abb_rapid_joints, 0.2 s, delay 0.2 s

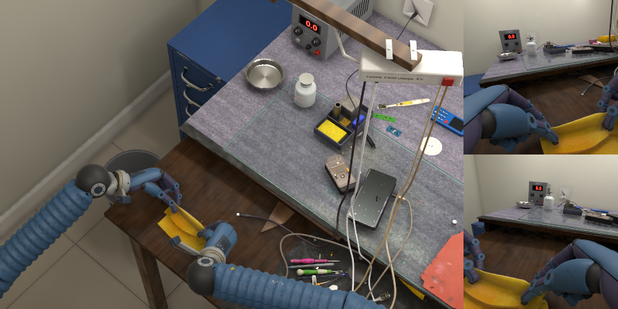R joints 91 4 -102 114 18 -79 141, 560 335 20, 19 62 -76, 98 -14 13, 0, tips 16 25 145, 15 44 143, 6 37 68, -9 36 57. L joints -7 49 25 124 78 -58 25, 561 451 20, 14 -63 -76, -99 -6 -13, 0, tips 17 -33 145, 16 -51 141, 7 -37 67, -9 -35 58. Torso joints 221. Camera -44 -324 1731, 40 37 -84, 65 -76 -2
T_ROB_R: MoveAbsJ [91.0,4.4,-102.2,113.9,17.7,-79.1,141.2], vmax, fine, tool0;
T_ROB_R: g_MoveTo 0.1;
T_ROB_R: Set_thumb [16.4,25.4,144.8];
T_ROB_R: Set_index [15.4,43.6,143.0];
T_ROB_R: Set_middle [6.3,37.4,68.2];
T_ROB_R: Set_ring [-8.8,36.1,57.3];
T_ROB_L: MoveAbsJ [-6.9,48.9,24.5,123.7,78.3,-58.2,24.9], vmax, fine, tool0;
T_ROB_L: g_MoveTo 0.0;
T_ROB_L: Set_thumb [17.3,-33.2,144.8];
T_ROB_L: Set_index [15.8,-51.3,141.4];
T_ROB_L: Set_middle [6.5,-37.1,66.6];
T_ROB_L: Set_ring [-8.9,-35.3,57.6];
Set_torso [221.5];

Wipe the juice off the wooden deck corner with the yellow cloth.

T_ROB_R: MoveAbsJ [91.7,5.5,-101.9,109.7,18.5,-74.0,139.5], vmax, fine, tool0;
T_ROB_R: g_MoveTo 0.0;
T_ROB_R: Set_thumb [15.7,45.5,143.6];
T_ROB_R: Set_index [19.0,23.6,132.0];
T_ROB_R: Set_middle [6.5,36.8,65.9];
T_ROB_R: Set_ring [-8.8,36.1,57.2];
T_ROB_L: MoveAbsJ [0.1,50.7,18.0,119.2,77.2,-57.2,25.7], vmax, fine, tool0;
T_ROB_L: Set_thumb [16.3,-50.7,142.6];
T_ROB_L: Set_index [17.4,-35.8,133.9];
T_ROB_L: Set_middle [6.9,-36.8,66.1];
T_ROB_L: Set_ring [-8.9,-34.8,58.2];
